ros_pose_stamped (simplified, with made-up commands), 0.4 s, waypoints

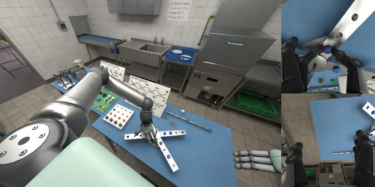R 396 -324 335, 0 0 -100, 0 100 0, 126, tips 0 -75 145, 23 74 147, 0 74 147, -23 74 147. L 405 154 81, -3 -7 -100, 41 91 -8, 15, tips 0 16 143, 23 -78 145, 0 -17 146, -23 -86 142. Base. Head 30 43. Camera 124 40 785, 63 37 -69, 50 -86 0
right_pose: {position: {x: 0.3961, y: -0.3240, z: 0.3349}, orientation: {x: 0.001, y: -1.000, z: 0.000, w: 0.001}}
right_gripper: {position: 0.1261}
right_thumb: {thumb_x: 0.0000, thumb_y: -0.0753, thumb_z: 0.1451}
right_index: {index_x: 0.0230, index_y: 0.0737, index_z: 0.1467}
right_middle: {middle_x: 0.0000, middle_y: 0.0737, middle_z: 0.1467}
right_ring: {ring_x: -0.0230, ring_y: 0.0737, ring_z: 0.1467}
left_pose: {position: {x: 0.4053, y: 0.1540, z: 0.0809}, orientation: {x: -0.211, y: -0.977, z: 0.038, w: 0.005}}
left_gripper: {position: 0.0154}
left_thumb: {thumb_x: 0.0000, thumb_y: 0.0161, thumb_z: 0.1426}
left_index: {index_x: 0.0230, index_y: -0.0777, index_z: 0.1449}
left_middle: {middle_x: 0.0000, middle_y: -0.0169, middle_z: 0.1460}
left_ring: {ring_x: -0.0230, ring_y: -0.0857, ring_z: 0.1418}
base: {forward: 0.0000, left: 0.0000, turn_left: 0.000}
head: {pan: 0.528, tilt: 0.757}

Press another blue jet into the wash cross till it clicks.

right_pose: {position: {x: 0.3970, y: -0.3233, z: 0.3351}, orientation: {x: 0.001, y: -1.000, z: 0.001, w: 0.001}}
right_index: {index_x: 0.0230, index_y: 0.0736, index_z: 0.1468}
right_middle: {middle_x: 0.0000, middle_y: 0.0736, middle_z: 0.1468}
right_ring: {ring_x: -0.0230, ring_y: 0.0736, ring_z: 0.1468}
left_pose: {position: {x: 0.4053, y: 0.1544, z: 0.0896}, orientation: {x: -0.211, y: -0.977, z: 0.039, w: 0.007}}
left_gripper: {position: 0.0140}
left_index: {index_x: 0.0230, index_y: -0.0790, index_z: 0.1450}
left_middle: {middle_x: 0.0000, middle_y: -0.0154, middle_z: 0.1458}
left_ring: {ring_x: -0.0230, ring_y: -0.0839, ring_z: 0.1433}
base: {forward: 0.0001, left: 0.0000, turn_left: 0.000}
